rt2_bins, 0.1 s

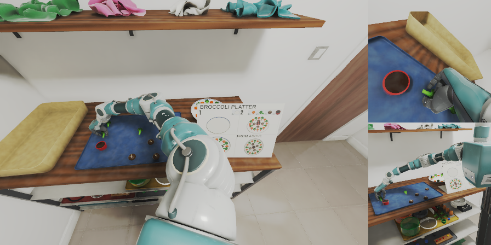R 673 -400 19, 1 -2 -100, 96 29 0, 12, tips 15 28 124, 15 66 126, 7 43 74, -10 41 66, -21 39 60. Base. Head -76 48. Camera 73 -81 642, 16 -65 -75, -97 -24 0

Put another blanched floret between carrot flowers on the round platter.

0 128 128 128 128 128 128 238 128 129 128 128 126 128 128 128 128 128 128 128 128 128 128 128 128 128 128 128
